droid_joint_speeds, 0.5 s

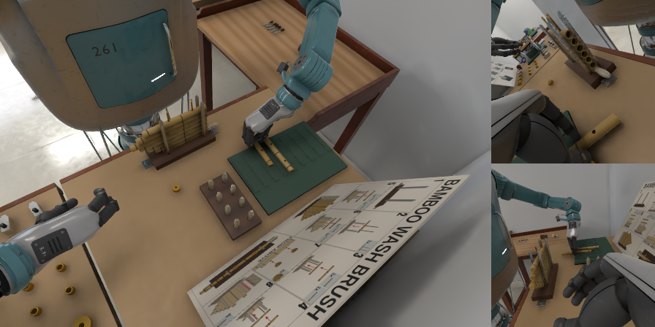R joints 97 59 -109 93 151 -71 -40, 375 -204 133, -71 27 -65, 35 94 0, 28, tips 15 26 124, 24 68 126, 6 68 125. L joints 59 62 -70 116 96 -56 -52, 377 187 23, 0 -2 -100, 6 100 -2, 6, tips 15 -31 125, 15 -62 125, 7 -44 74. Torso joints 264. Base. Camera 678 -138 586, -39 39 -84, 60 79 9

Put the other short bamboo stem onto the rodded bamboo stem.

[0.00, 0.00, 0.00, 0.00, 0.00, 0.00, 0.00, 0.71, 0.000, 0.000, 0.000, 0.000, 0.000, 0.000, 0.000, 0.000, 0.000, 0.00, 0.00, 0.00, -0.01, 0.00, 0.00, 0.00, 1.00, 0.002, -0.011, -0.001, 0.002, 0.012, 0.001, 0.000, 0.000, 0.000, 0.000, 0.000, 0.000, 0.000]
